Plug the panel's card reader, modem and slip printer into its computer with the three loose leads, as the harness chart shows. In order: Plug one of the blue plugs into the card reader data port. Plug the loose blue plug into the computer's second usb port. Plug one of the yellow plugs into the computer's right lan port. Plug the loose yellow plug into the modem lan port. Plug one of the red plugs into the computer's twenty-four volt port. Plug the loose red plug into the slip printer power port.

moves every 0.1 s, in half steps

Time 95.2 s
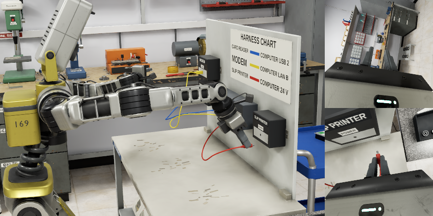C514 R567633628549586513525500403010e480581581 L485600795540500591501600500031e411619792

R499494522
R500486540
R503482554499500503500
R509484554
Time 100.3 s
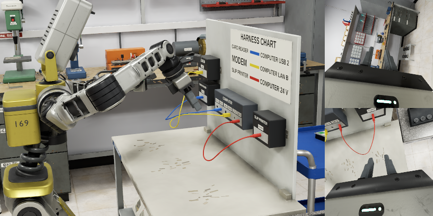C514 R526600630549586513525500403031e462570564 L484600795540500591501600500031e411619792

R500500500
R500500500
hold
hold
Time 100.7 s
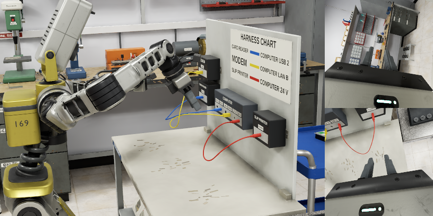C514 R526599630548587512525500403031e462569564 L484600795540500591501600500031e411619792

hold
hold
hold
hold
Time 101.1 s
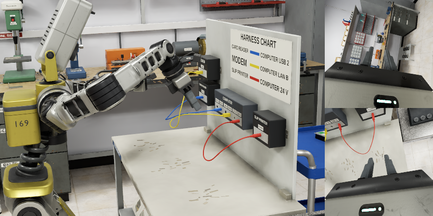C514 R526599630548587513525500403031e462569564 L485600795540500591501600500031e411619792

done
